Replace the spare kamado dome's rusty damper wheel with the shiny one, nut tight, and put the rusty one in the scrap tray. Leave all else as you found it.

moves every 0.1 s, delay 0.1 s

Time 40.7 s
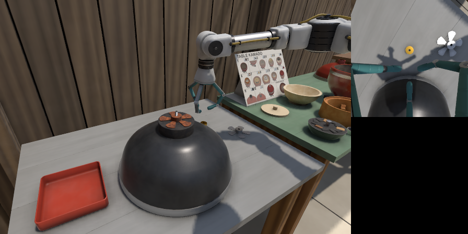C529 R527596434500600500557500418044t500471668i525514667m475514668e618514421

R475451443e475475484
R475454441
R474457440
R473459438
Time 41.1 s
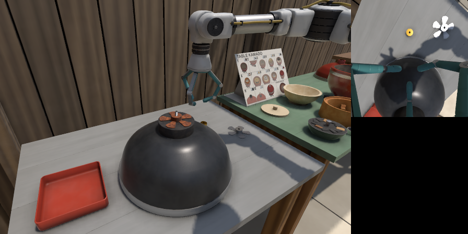C529 R519582418500600500557500418044t500471668i525514667m475514668e612508417

R473463437
R472466435e465482469
R472473435e466484467
R472479437e467488466
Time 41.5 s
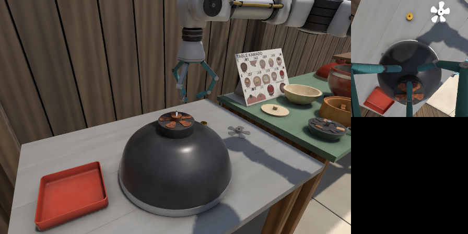C529 R510570399500600500557500418044t500471668i525514667m475514668e602502409

R478494448e474497473
R484506462
R491518478
R496525489
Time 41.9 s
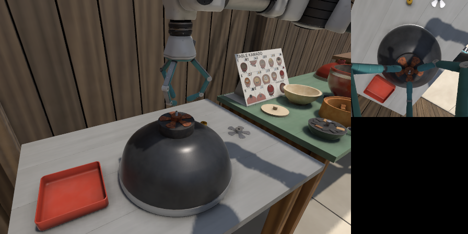C529 R502567380500600500557500418044t500471668i525514667m475514668e592499399

R499528496
R500527498t500503500i498499500m503499500
R500522499t500505500i493496500m505498500
R500515499t500505500i495498500m504497500
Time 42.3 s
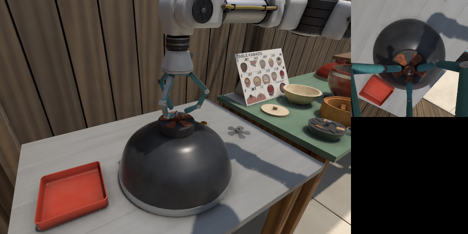C529 R501576379500600500557500418041t500473668i524513667m477514668e591504400

Rt500505500i496498500m504497500
R501503499t500505500i496498500m504497500
Rt500502499i498499499m502499499
Rt500505497i494496497m506497497
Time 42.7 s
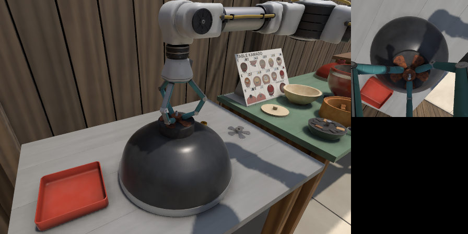C529 R501579379500600499557500418029t500479668i518510667m482510668e591506400

Rt500508495i491494495m510495495
Ri491495496m509495495
Rm508495496
Rt500506497
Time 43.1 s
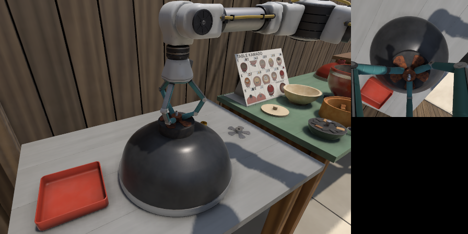C529 R501579379500600499557500418026t500480666i517510666m483510667e591506400

R499500498
hold
hold
hold
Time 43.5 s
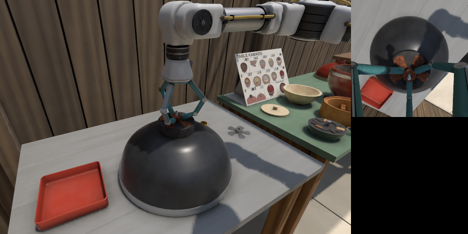C529 R501579379500600499557500418026t500480666i516510666m483510667e591506400

hold
R500491499
R500482499501500500500e499490497
R500473499e499485496
R500469498e499484495
R501469498t500507497i492495495m509495495e499484495
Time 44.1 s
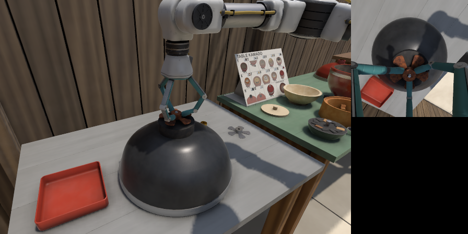C529 R501575379500600500557500418026t500480666i516510667m483510667e591503399

R500470498t500508496i490494494m510494494
R500478499t500509496i489494494m512493494
R500487498t500509495i488493493
hold
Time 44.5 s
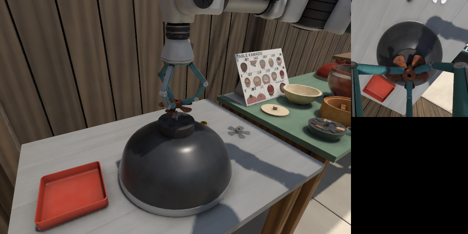C529 R501566379500600500557500418026t500480666i516509666m483510666e591498398

Rm512493493
hold
hold
B501502500
B504509498
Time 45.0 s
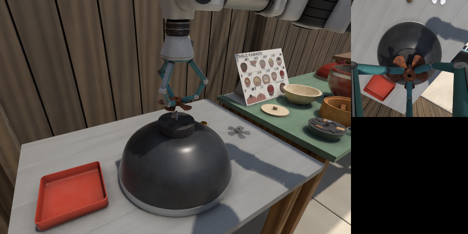C529 R501565379500600500557500418026t500481666i516510666m483510666e591498398

B509520496
B514531494
B518541492
B521549490
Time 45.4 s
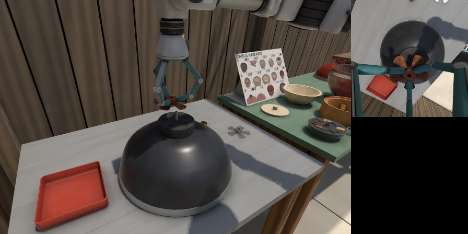C529 R495565379499600500557500418026t500481666i516510666m483510666e584498395

B524554489
B526558489
B528561488
B528562487
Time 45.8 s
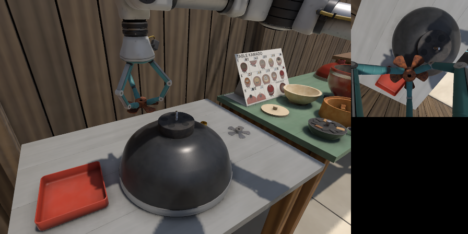C529 R470566375500600500554500416026t500481666i516510666m483510666e557498388

Rt500508497 B528560488
B526557489
B524553490
B521547490
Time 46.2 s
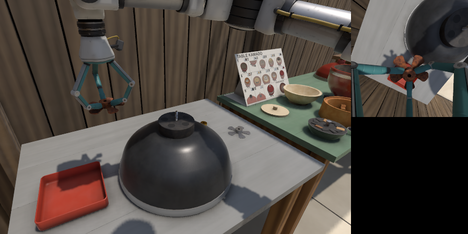C529 R449566373500600500551500414026t500481666i516509666m483510666e540498385

B517539492
B513530494
B509520496
B505509498
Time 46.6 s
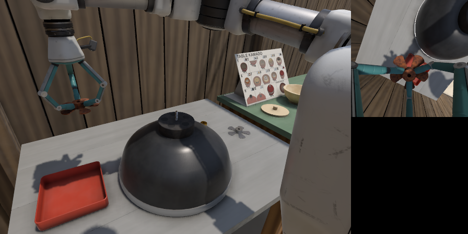C529 R432566372500600500549500413026t500480666i516509666m483509666e525498383

hold
hold
hold
hold
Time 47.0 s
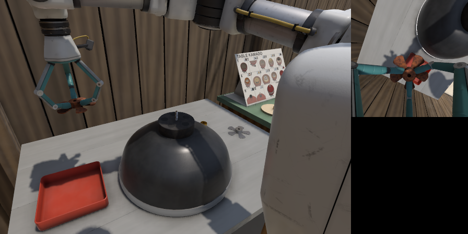C529 R431565373500600500549500413026t500480666i516509666m483509666e524498383

hold
hold
hold
hold
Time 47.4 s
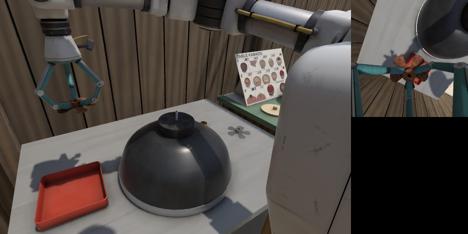C529 R431566373500600500549500413026t500480666i516509666m483509666e523498383

hold
R498500486
R496504472
R494516456
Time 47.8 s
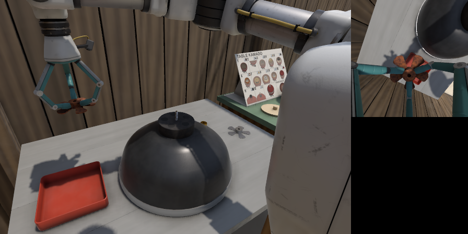C529 R431566372500600500549500413026t500480666i516509666m483509666e523498382

R494528449
R494543452e486519490
R495554459
R496562469i487493492
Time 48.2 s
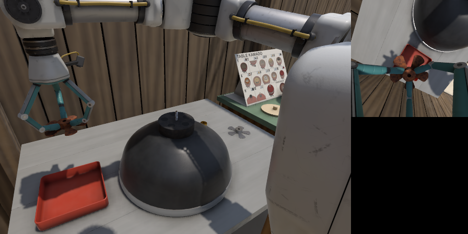C529 R429576357500600500549500413026t500480666i516509666m483509666e519502380

R498566477
R499568484e491538495
R500568489e493537495
R500560493e495532495
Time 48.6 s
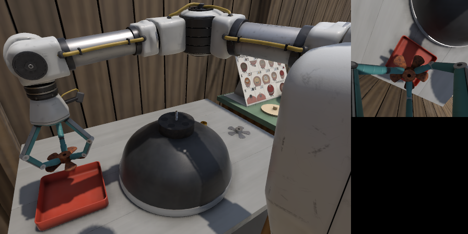C529 R428597350500600500549500413026t500480666i516510666m482509666e515512378

R500548496
R500529498
R500514499
hold
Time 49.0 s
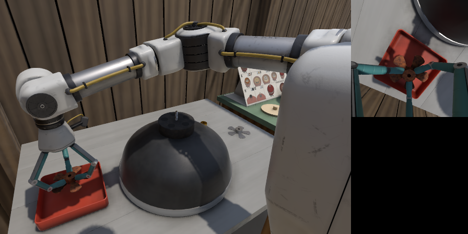C529 R427612349500600500549500413026t500480666i516510666m482509666e514521376

hold
hold
R501510499
R501522499
R501531499
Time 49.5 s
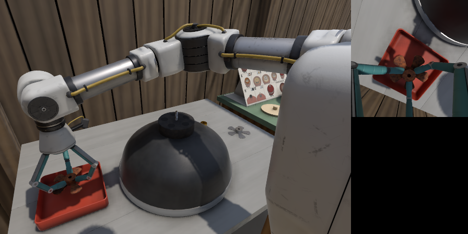C529 R427615349500600500549500413026t500480666i516510666m482509666e514524376

R500531499
R500524499
R500516499t500506497i491495494m510495495
R500508499t500502499i497498498m504498498
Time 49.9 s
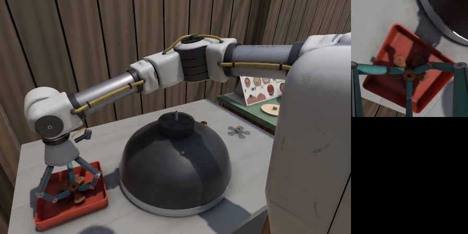C529 R428624349500600500549500413026t500480666i516510666m482509666e513529375

Rt500499500i500500501m499500500
Rt500499500i501501500
Rt500498500i501501500m498501500
Rt500498500i502501500m498501500
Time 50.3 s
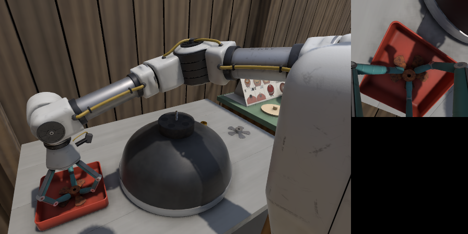C529 R427626349500600500549500413029t500479667i517510667m481510667e513530374

Rt500498500i502501500m498501500
Ri503502500m499501500
Rt500499500m499501500
Ri502501501
Rt500499501m500501501
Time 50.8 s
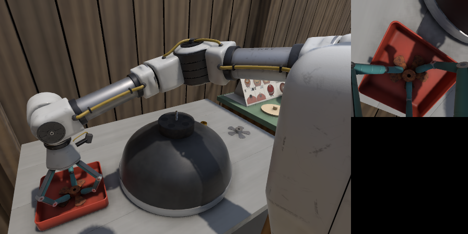C529 R427626349500600500549500413036t500476667i521512667m478511667e513530374

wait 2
R500490499t500495500i503502500m497502500e499493500
R501479499e500486503
R502462500e503477506
R505449502e506472510
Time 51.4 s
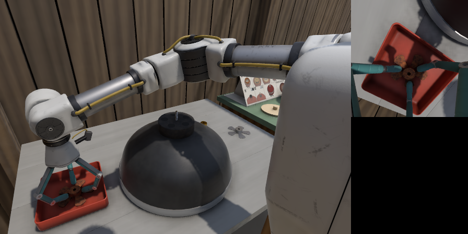C529 R428621349500600500549500413044t500471667i524514668m476514668e513526375

R510438506499502500500t500501500e511466515
R516433509500503500500e516463519
R524432513500505500500e523462523
R530434518500506499500e529463525
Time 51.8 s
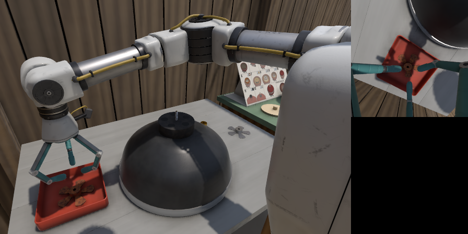C529 R432601351499600500546500411044t500472667i524514668m476514668e519515381

R537438523500506499500e536465528
R543443526499506499500e541467529
R548449528499507499500
R552455531500507499500
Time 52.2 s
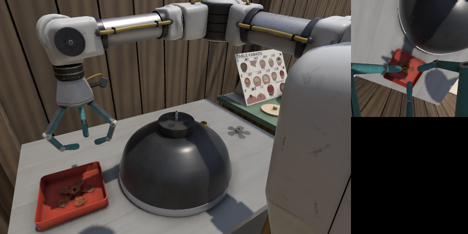C529 R443584358499600500541500409044t500472667i524514668m476514668e528506388

R555460533500507499500
R557465534500507499500e557482526
R558470535500508499500e561484524
R560474536500508499500e563486521
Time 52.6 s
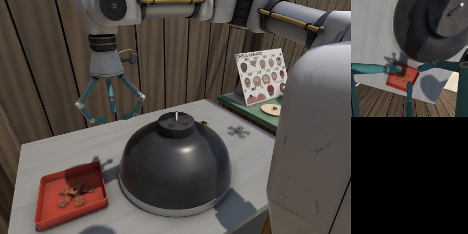C529 R461571369499600500533500406044t500472667i524514668m476514668e546498398

R561478537500508499500
R562482537500508499500
R562486538500508499500
R563490538500508499500e568502509
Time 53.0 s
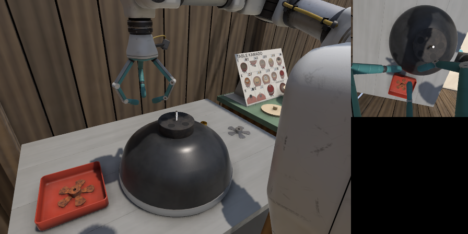C529 R481564381499600500524500403044t500472667i524514668m476514668e567495404

R563493538500508499500e568503505
R564496538500508499500e570506502
R564499538500508499500e568508498
R563503538500509499500
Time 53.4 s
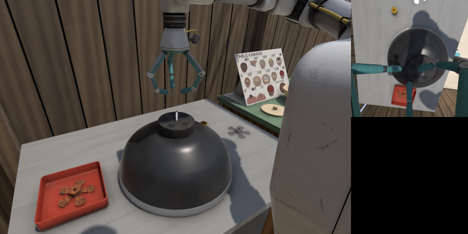C529 R501562394499600500516500401044t500472667i524514668m476514668e590495406

R563506538500508499500
R563509537501508499500
R562513537501508500500
R561516537501508500500e558519483
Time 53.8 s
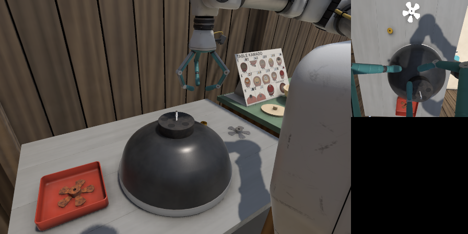C529 R525565408500600500505500400044t500472667i524514668m476514668e616501403

R561520537500508499500e555518481
R560524536500507499500
R558529535500507499500
R556533534501507500500
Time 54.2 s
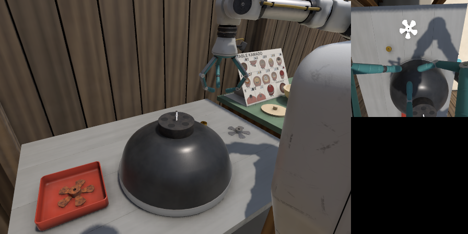C529 R542572418500600499498499400044t500472667i524514668m476514668e629506398

R554539532501507500500
R551544530501507500500
R546550527501506499500
R540555524501505499500
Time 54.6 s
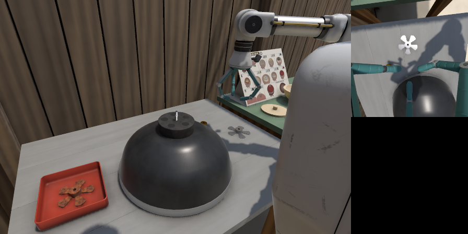C529 R559585429499600499490499401044t500472667i524514668m476514668e642513391

R533561519
R526564515e508512494
R517559509501501500500
R510549505
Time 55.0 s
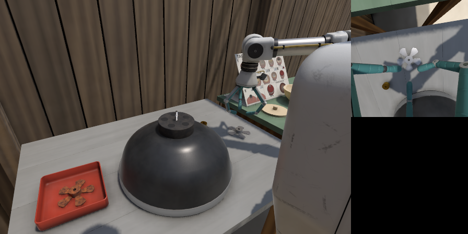C529 R571607436500600499487499401044t500472667i524514668m476514668e647519387

R504531501
hold
R500504499
hold
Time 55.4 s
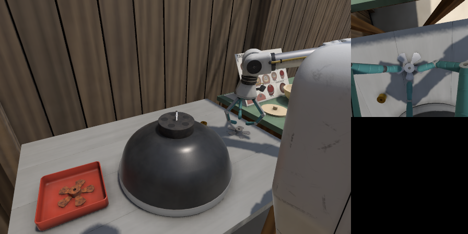C529 R572615436500600500486500401044t500472667i524514668m476514668e647520387

hold
hold
R499510499
R499521499500499500500
R499528499
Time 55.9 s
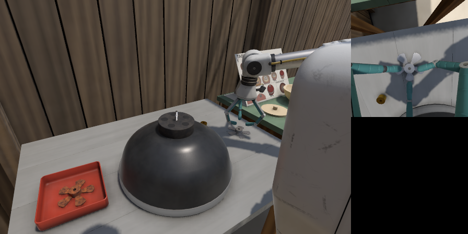C529 R572617436500600500486500401044t500472667i524514668m476514668e647520387

R499527499500498500500t500503500i498498500m503499500
R499520498t500508500i496497500m504497500
R500513499t500505500i496497500m504497500
R500507499t500505500i496498500m504497500
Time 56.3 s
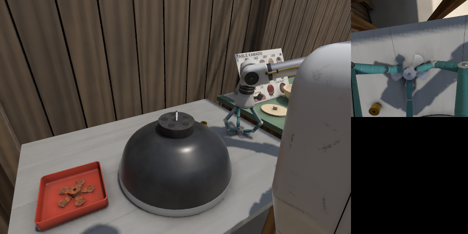C529 R572626436500600500488500401035t500477667i522512668m479512668e645523389

R500502499t500503500i496498500m505498500
Rt500501500i499500500m501500500
Rt500503498i495497497m505497497
Rt500507496i492495495m509495495
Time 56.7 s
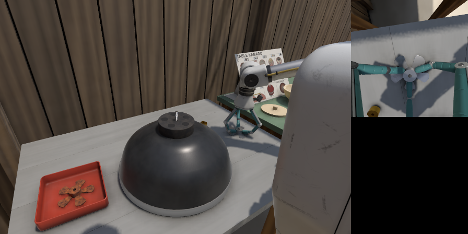C529 R572627437500600500488500401029t500480667i519511668m481511668e645523389

Rm509495495
R499493498t500507497i491495496m510495496
R499482498m509495496
R494467494i491496496
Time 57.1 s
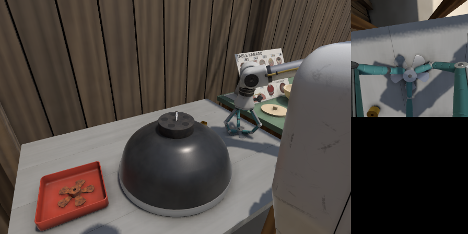C529 R572627436500600500488500401026t500482666i518510666m482510667e645523389

R487453489
R479443482500497500500m510495495e501486500
R472441476500494499500t500508496i489494494m511494494
R467441471500491499500t500509496i488494494m513493494
